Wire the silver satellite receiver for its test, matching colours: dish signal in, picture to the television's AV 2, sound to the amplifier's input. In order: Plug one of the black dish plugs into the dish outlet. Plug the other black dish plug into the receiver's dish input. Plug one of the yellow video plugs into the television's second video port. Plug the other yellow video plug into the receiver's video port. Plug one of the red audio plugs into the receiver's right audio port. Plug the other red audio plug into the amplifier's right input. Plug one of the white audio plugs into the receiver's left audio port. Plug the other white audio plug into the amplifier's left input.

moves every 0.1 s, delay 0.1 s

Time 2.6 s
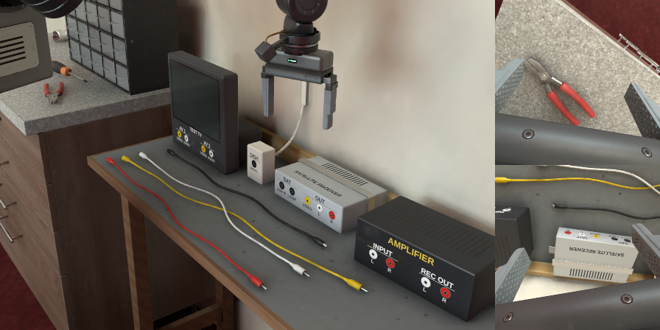C525 R524600516500600500416500555110e516487472 L354610641500600500416500554110e298516638

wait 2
R500499499
R501499497501500500500
R502498495502499500500
R503498494502499500500
R504497493503499501500
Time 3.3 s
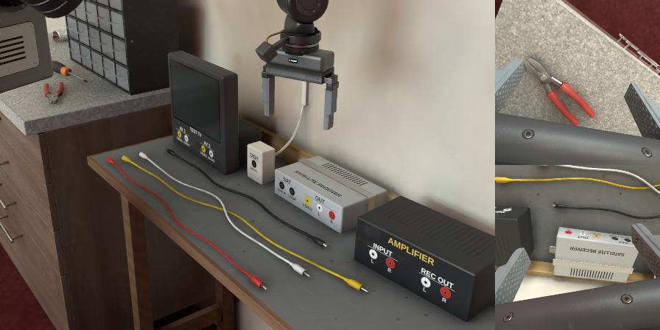C525 R525600515500600501416499554110e516487470 L354610641500600500416500554110e299516638

R504497491504499501500
R504497490505498501500
R503498490505497501500
R501499490506497501500
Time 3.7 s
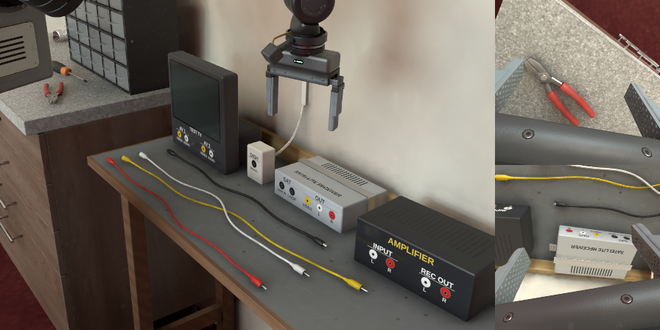C525 R527599512499600507415495552110e516489459 L354610641500600500416500554110e299516638

R499501491507497502500
R497503492508495502500
R495505495509494502500e498524465
R492507498510493503500e498529465
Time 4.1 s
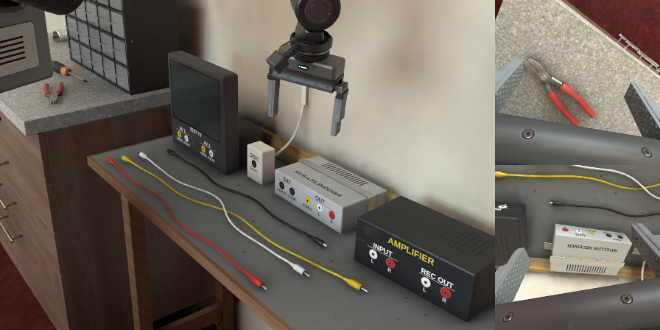C525 R526599509496599516413489547110e515493449 L354610641500600500416500554110e298516638

R489509502511492503500e498534468
R485511506512490503500e497536471
R481512512513489503500e498540476
R477513518513488503500e499544480
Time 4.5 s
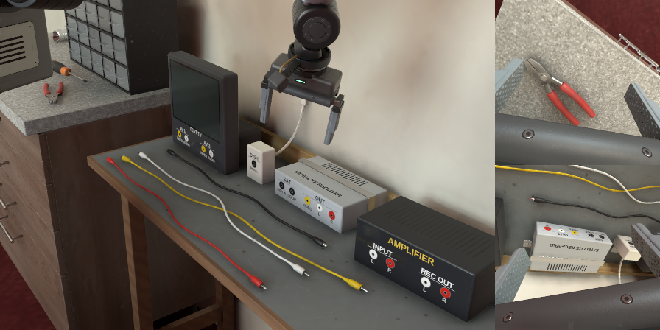C525 R521603510488594531408478533110e514510434 L354610641500600500416500554110e298517638

R473513523513486503500e501547487
R468514528514484503500e502549494
R463512533514483503500
R459511538514481502500e505550510
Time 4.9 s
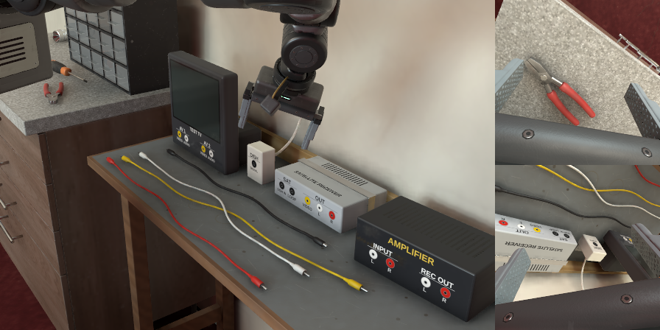C525 R510608519477586545405470509110e515529431 L354610641500600500416500554110e299516638

R455507542515479501500e506548518
R451502547516477500500e508544528
R447498547515475499500e508542534
R444494547516473497500e509537543
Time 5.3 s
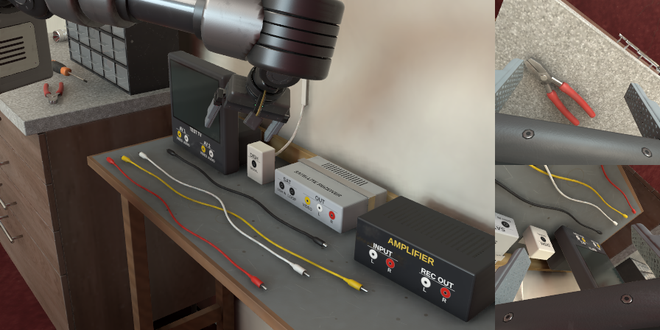C525 R494611533463577552407470479110e516543437 L354610641500600500416500554110e299516638

R443490546516472496500e510529549
R443486543516471494500e510521555
R443483539516470492500e509513560
R443482534516468490500e508505563
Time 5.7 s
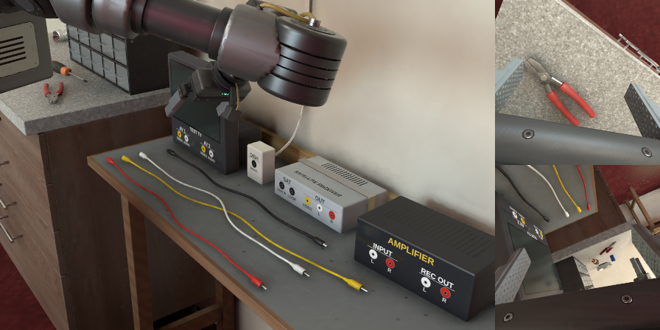C525 R472607552447568550421483441110e520556456 L354610641500600500416500554110e299517638

R445481529516468489500e506497565
R449482523515468487500e504488566
R453483517515468485500e501481565
R458485512514468484500e498473564
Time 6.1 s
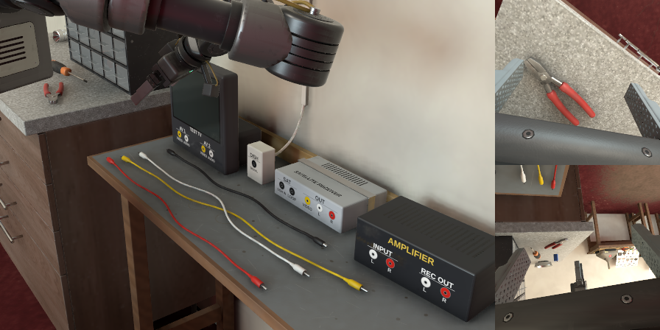C525 R448600564437568538460513409110e522553488 L354610641500600500416500554110e299516638

R464488507513469483500e495467560
R471491503512470482500e492461556
R478493500511470481500e488456554
R485495498510472480500e486454548
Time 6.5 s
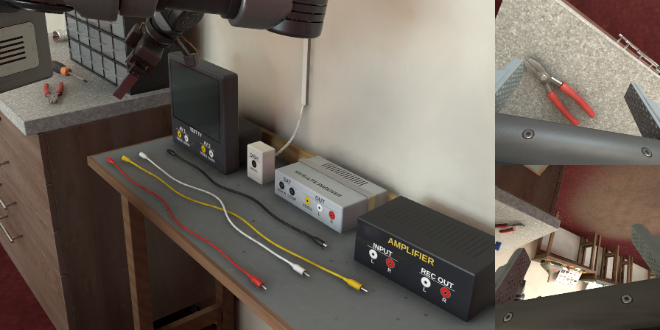C525 R435596567440576526500532405110e521543506 L354610641500600500416500554110e299516638

R491497497509474480500e483454542
R497498497507475480500e480453538
R503498497506476480500e478451533
R508500497505478480500e477455528
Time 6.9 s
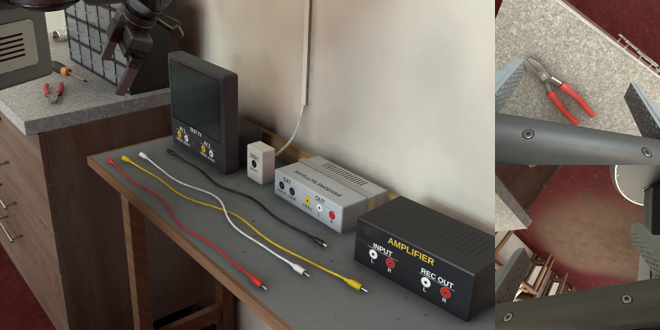C525 R431594566457589515549537421110e512520526 L354610641500600500416500554110e299517638

R511497498505481481500e475454523
R514497498504482481500e475458520
R517496498503484482500e475462516
R518496499502486484500e477465512
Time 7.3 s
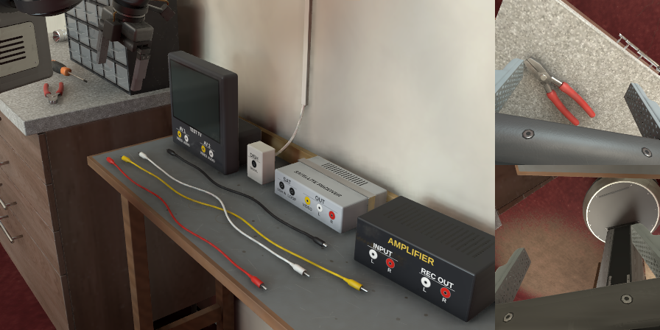C525 R435594565476596513573527437110e504507533 L354610641500600500416500554110e299516638

R517495499502488485500e478468510
R516495500502489487500e479471507
R515494500501491488500e483476505
R513494500500493490500e484481504
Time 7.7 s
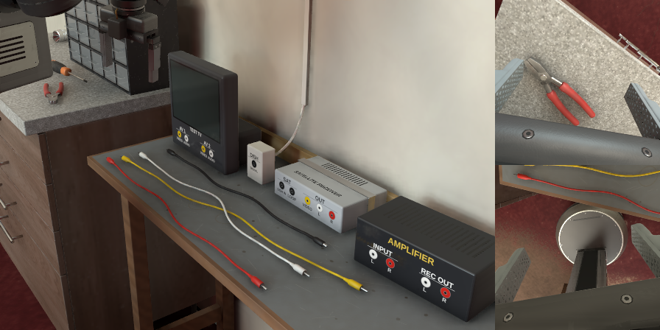C525 R442592565496599513588510454110e494492537 L354610641500600500416500554110e299516638

R511495500500495492500e487485503
R509497500500496494500e490488502
R506498500500497496500
hold
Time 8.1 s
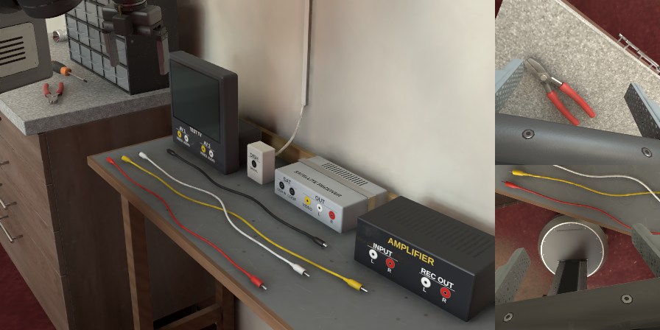C525 R446590565505599513592501460110e490487538 L354610641500600500416500554110e298516638

hold
hold
B500500497
B499500489
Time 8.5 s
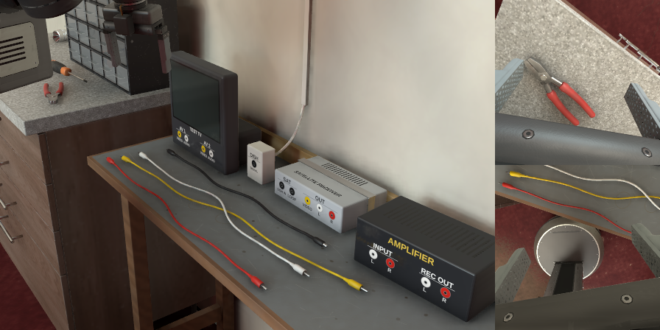C525 R447590565506599513592500461110e490487538 L354610641500600500416500555110e299516638

B498500477
R501500499 B498500465
R502500498 L502499499 B497500455
L503499499 B497500445
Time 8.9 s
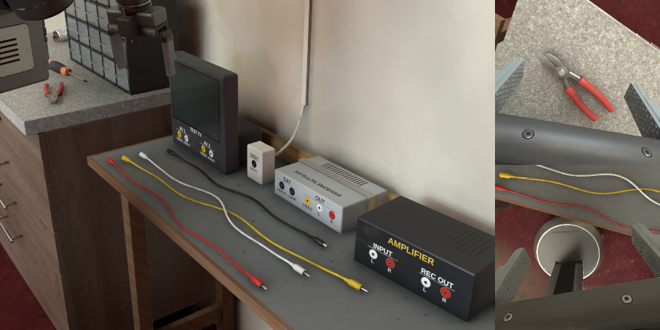C525 R451590558507599513589500454110e492487530 L364610641500600500421500561110e307517642

B496500438
R500500499 B496500430
B495500425
B495500424
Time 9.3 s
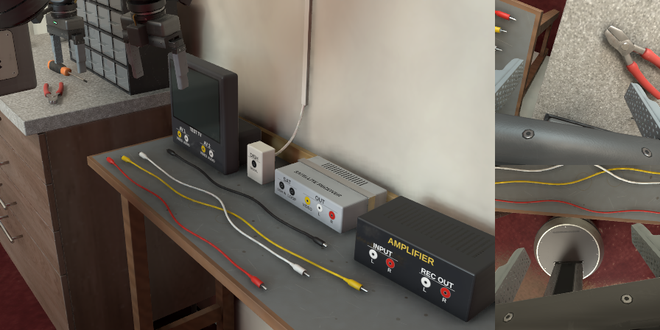C525 R462590536510599511576500435110e495487497 L396610636500600500436500577110e342516650

B494500422
R500499499 B495500421
B495500423
L500500500 B495500425
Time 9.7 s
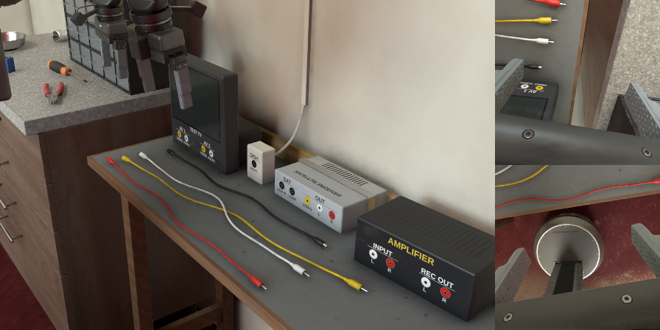C525 R466590514512599509561500421110e492487473 L422610626500600500453500588110e368516651

B495500432
R499500500 B496500438
B497500448
R499500501 L499500501 B497500456
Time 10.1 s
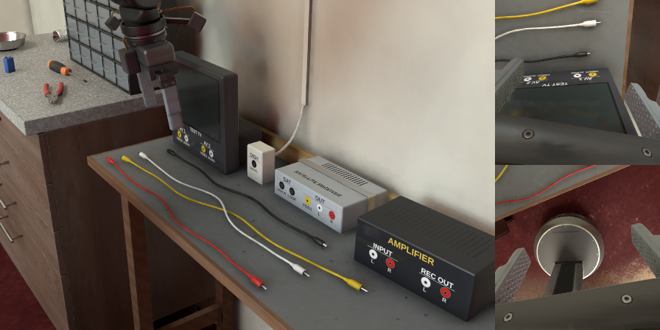C525 R467590492513599507544500410110e483487446 L446610611500600500472500596110e399516646

B498500467
B498500477
R500500502 L499500501 B499500490
L498500502
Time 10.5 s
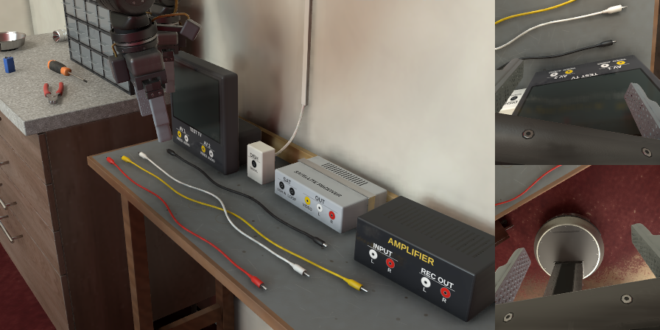C525 R465590483514599505536500407110e476487433 L455610602500600500481500598110e415516640

hold
hold
hold
hold
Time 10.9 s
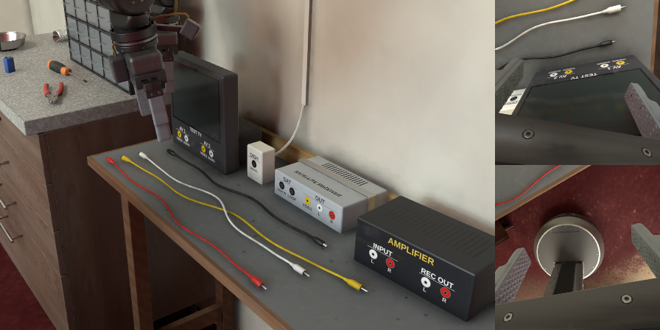C525 R465590484514599505536500407110e476487433 L455610603500600500480500598110e414516641

R505505501500501500460 L499500499500506501460
R511510505500502500460 L497502500500513502460
R521520511500505500460 L496505500500524503460
R531528515500507500500 L495507500500535504500
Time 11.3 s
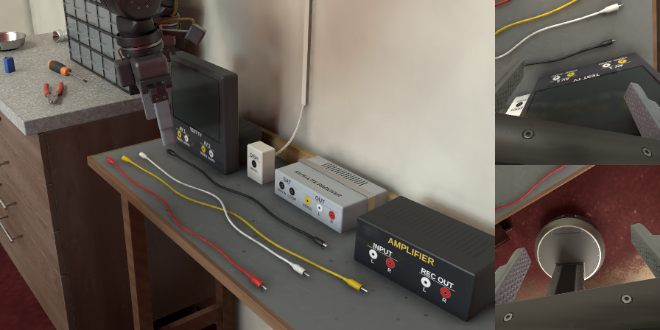C525 R468592485514599505534500406102e477489434 L454611603498600500492500600102e415517641

R539536518500508499460 L493508500501544505460e511498492
R544539519501509499470 L492508499502549506463
R546541520501510498500 L492509499504551506500
R545541520501510497500e507536522 L492512500505549506500
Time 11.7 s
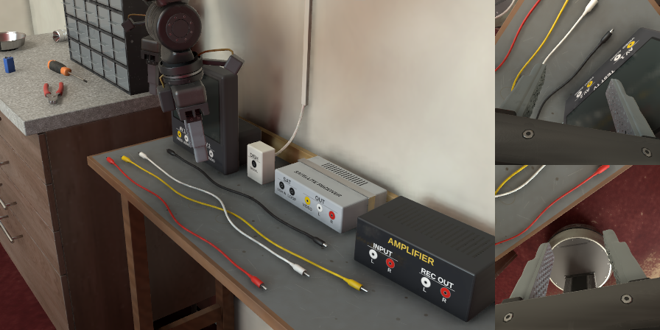C525 R486609493514599503521500402050e483506441 L451615603492599506558500581052e420517637

R545541521501509494500e504535527 L494518503508544507500
R546541522502508490500e502536528 L497524506510539508500
R546540522502507486500e501543525 L500532509513532508500
R545540520502507483500e499547524 L503537511516526506500
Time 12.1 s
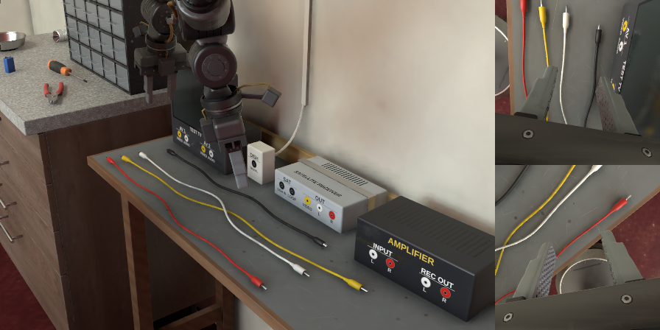C525 R502623500523597502511500401050e484516449 L449622605490597521590500543043e428519631

R545540520502507481500 L505541512518523505500
R544539520501506480500e491554527 L505541512519521504500
R541535520501505480500e488552527 L504539512518520502500
R535531517500505483500e486550521 L504534510516517500500
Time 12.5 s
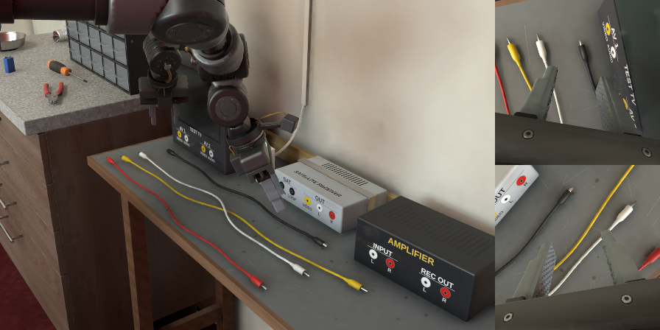C525 R519639508546589501502500400050e482535459 L451638609493588547599501513043e441531617

R526522513501504487500e487540518 L503525507512513500500
R517514508500503491500e490528510 L502515504508508500500
R509506504 L500507502504504499500
hold
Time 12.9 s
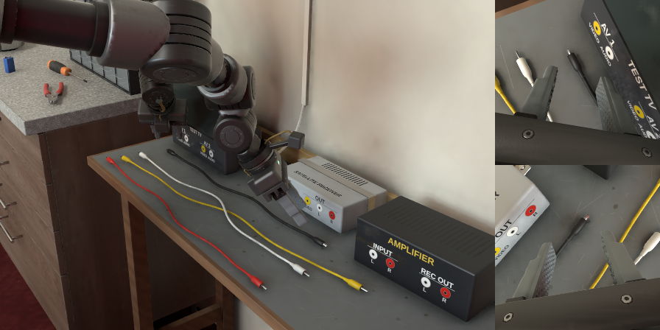C525 R529648513559581498497499400050e476553467 L452648612502580560600500496043e448544606

R500499501501500499500
hold
hold
R504505499500500500490 L501505503500500500490
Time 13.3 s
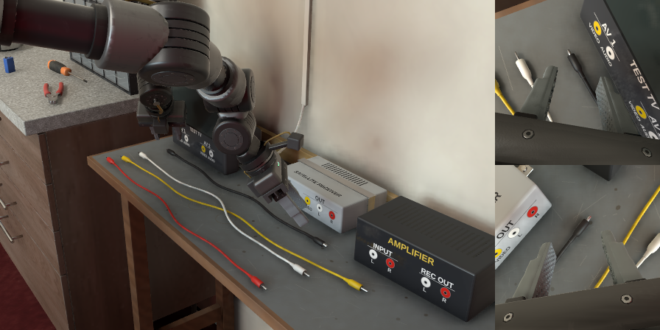C525 R529648513560580498497500400050e476553467 L452648612503580560600500496043e448544606

R508510499 L501511508
R513519500e491521505 L500520515
R518525500e487529507 L500526519
R517527499500501499500e484531510 L501526518e487522512
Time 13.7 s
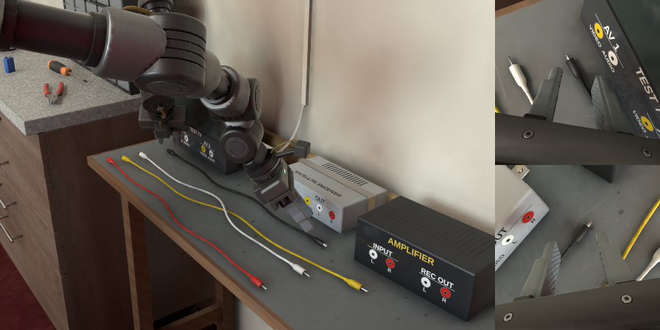C525 R533653513560580498497500400040e475557468 L452653616502580560600500496033e446547607

R513524499e483528511 L501523514e485523513
R508516500e487519508 L500517508e487519510
R504509500 L500512504500500500500e492514505
L500506501e496508502
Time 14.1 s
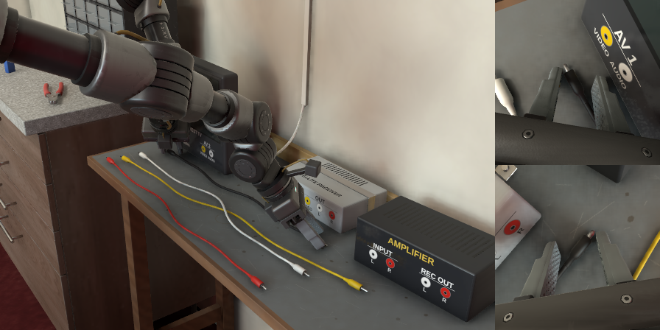C525 R538661513560580498496500400040e468568472 L452662621502580560600500496033e441555611

hold
hold
L500504500499500500467
hold
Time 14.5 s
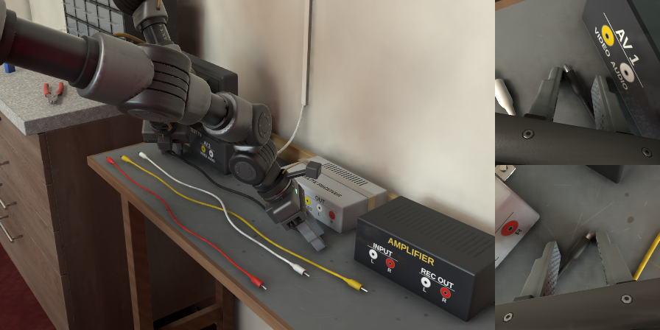C525 R538662513561580498496500400040e468569472 L452662621502579561600500496033e440557612

hold
hold
hold
hold
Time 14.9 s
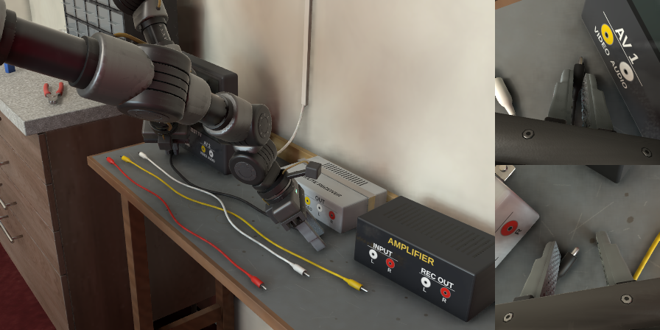C525 R538662512561580498496500400040e468569472 L453662621502579561600500496011e440557612

hold
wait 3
R501501501
hold
hold
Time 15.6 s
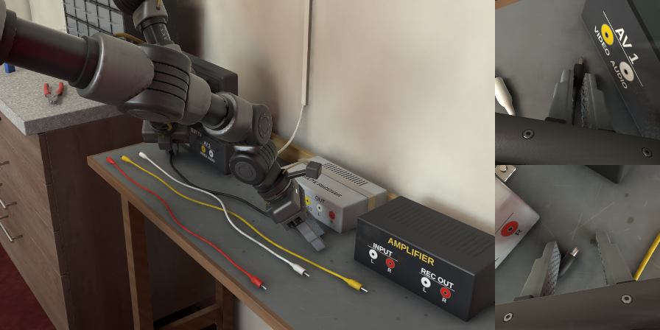C525 R538662512561580498496500400040e468569473 L453662621502579561600500496011e440557612

hold
R496501506
R493502511
R490503514
R490504514
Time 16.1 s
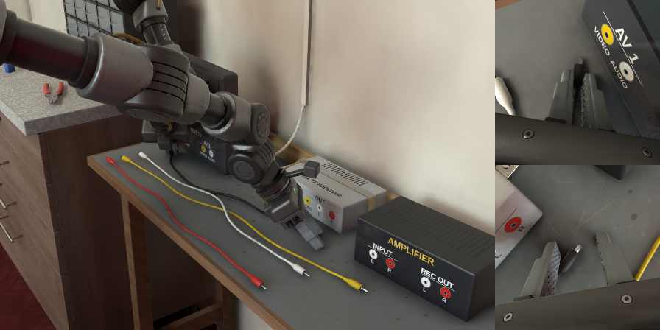C525 R537662515561579497496500400040e466569475 L453662621502579561600500496011e440557612

R492504511500499501460
hold
hold
hold
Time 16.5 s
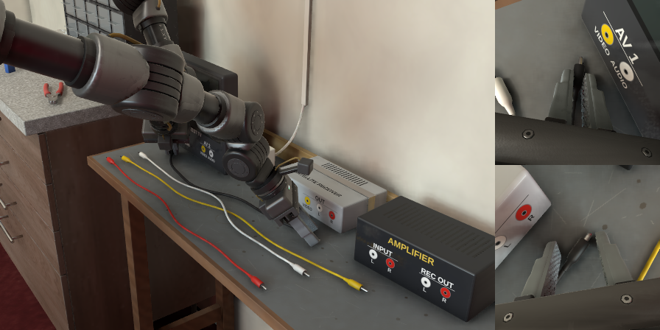C525 R535662517561579497496500400039e465570476 L453662621502579561600500496011e440557612

hold
hold
hold
hold
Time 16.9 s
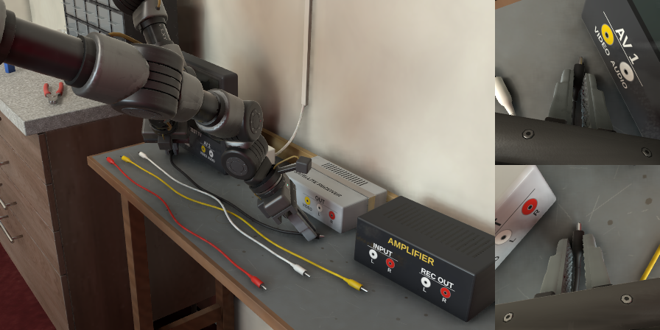C525 R534662518561579498496500400012e465570477 L453662621503580561600500496011e440557612

R501505498500500501500
hold
hold
R500500498 L499499500
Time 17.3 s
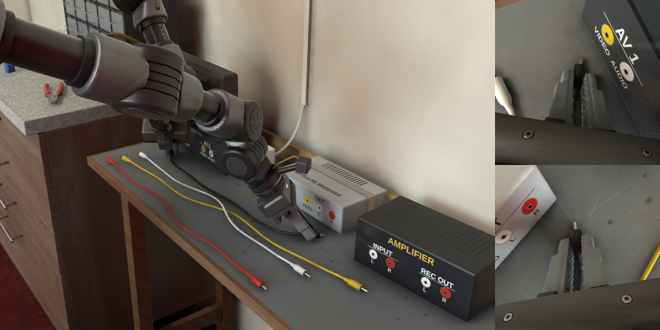C525 R534662518561579498496501400011e465570477 L453662621503580561600500496011e440557612

R499494499 L500493498
R497480501501498501500 L501479492500502501500
R495465504503496500500 L502465484500505501500
R492451508505494500500 L504452472500509501500e518462487
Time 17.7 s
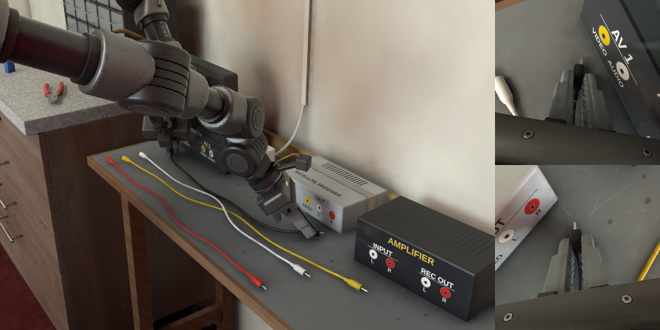C525 R533657519560580500498501400010e471563471 L453657619503580560600500495011e442552612

R490444511507492500500 L506444464500512501500e529446468
R489438515508490501500 L508439458501514501500e534435454
R488440517510488501500e520461465 L509440456501516502500e529435448
R484448520511486502500 L515448453501519503500e521443446
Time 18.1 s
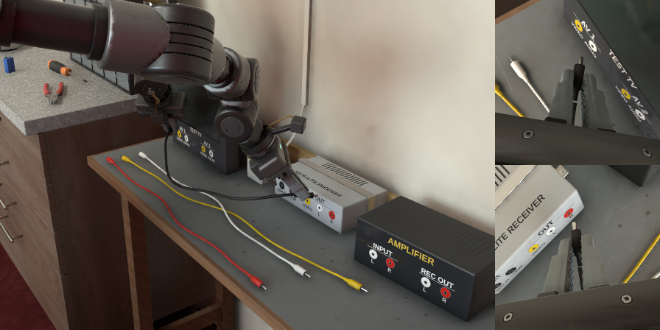C525 R530638523560579511507509401010e479550462 L455638607511580559598501480011e450535603

R479460522513483503500 L522460451502522503500e515459449
R473476526515480504500 L531477448502526503500e511477454
R469490529517478505500 L540492446501530502500
R469507529516479507500 L545507450501529502500
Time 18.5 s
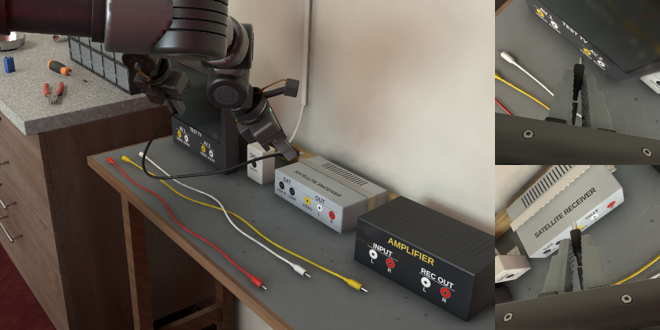C525 R521622531551577537528526407010e484540449 L464622588525580555588505452011e457518583

R473520529515480507500 L545518458501527502500
R480535528512484506500 L542532473501521501500e503529495
R487547527508489504500 L538542487500515500500e500542511
R495555525505494502500 L534549501500509500500e495555526
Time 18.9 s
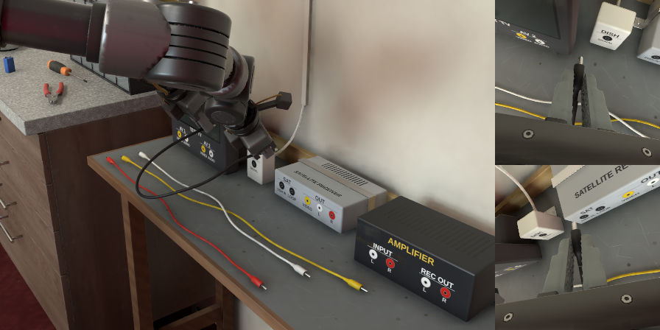C525 R510631543530571564548547426010e482554445 L483630570542580544563509423011e459528576

R501556523502497501500 L531550510e490559531
R506547519501499500500 L524544514500502499500e487554527
R507536515501499500500 L518534512e487542523
R507522508 L512521509e490527517
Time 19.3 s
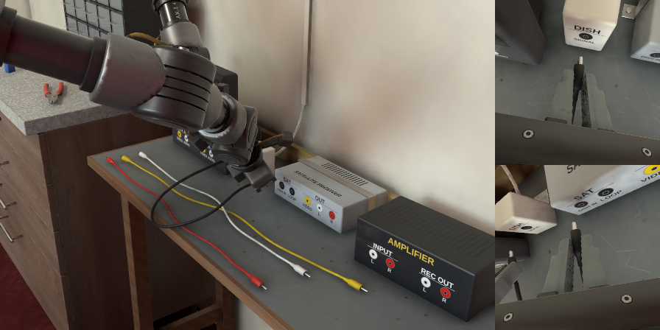C525 R511649552526569567550550429010e476566454 L494646573544580541559510419011e456544584

R505512504 L507511506e493516511
R503505501 L503505503
L501502502
R500500500
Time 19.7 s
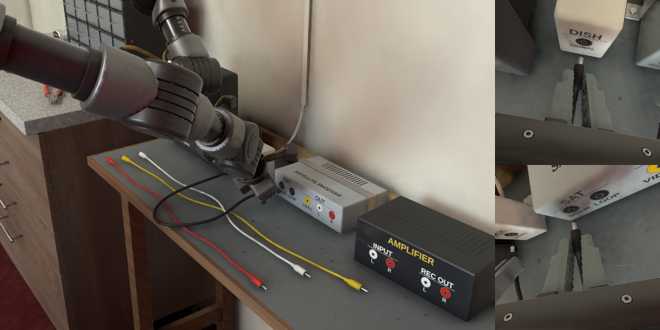C525 R513655554526569568551550430010e471571461 L497652575545579541558509419011e453552588

hold
hold
R500500500
hold
R502500502 L503499501
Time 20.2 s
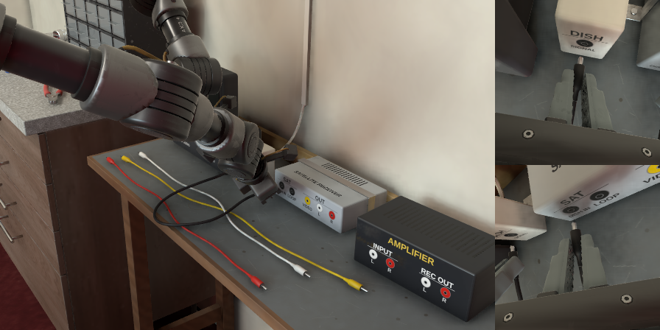C525 R513655554526569568551550430010e471571461 L497652575545579541558509419011e453552589

R504500504 L505499503e498502505
R506500505 L507499504e496505509
R506500505 L506500505e496505508
R506500505 L506500505
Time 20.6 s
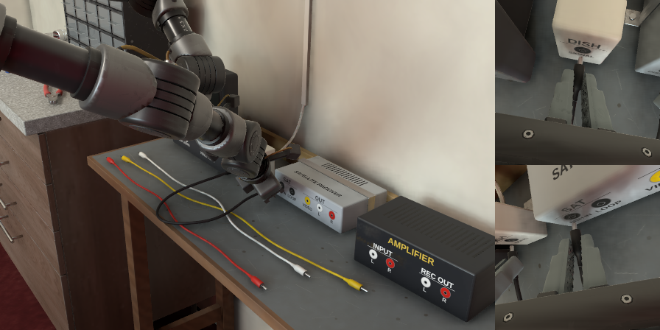C525 R515655556525569568551550430010e470572464 L499652577545579541558509419011e452553591

R506500504 L506500504
R506500504 L506500504
R507500505 L507500505
R509500507 L509500506
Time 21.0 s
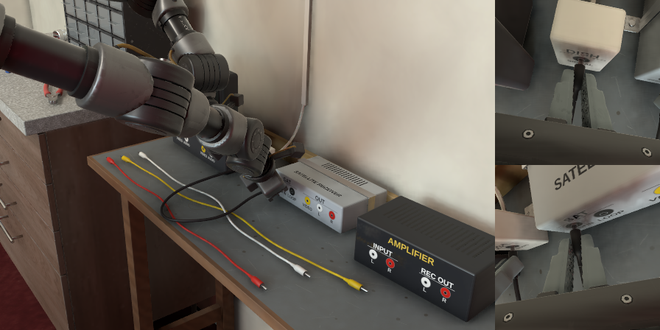C525 R516655557525569568551550430010e469572467 L501652578544580541558509419011e452553591

R511500508 L511500508
R511500508 L512500508500500499500
R511500508 L512500508
L511500507
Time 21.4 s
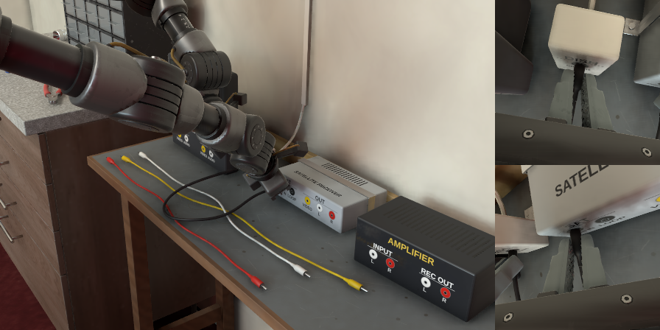C525 R517655558524570567551550430010e466573472 L502652579543581540558509419011e452553592

hold
hold
hold
R507501505 L506500504
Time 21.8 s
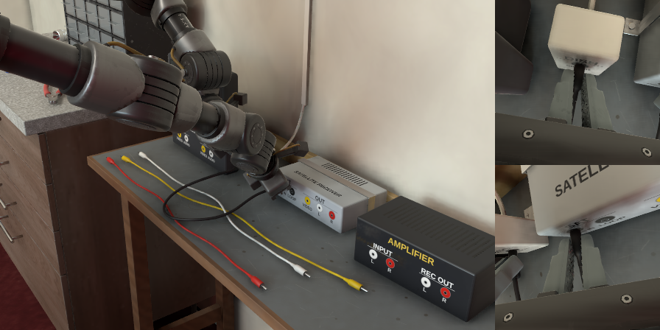C525 R517655558523570567551550430010e465573473 L502652579543581540558509419011e452553592

R503500502 L502500501
R501500500 L500500500
R500500500 L499500499
R499500500
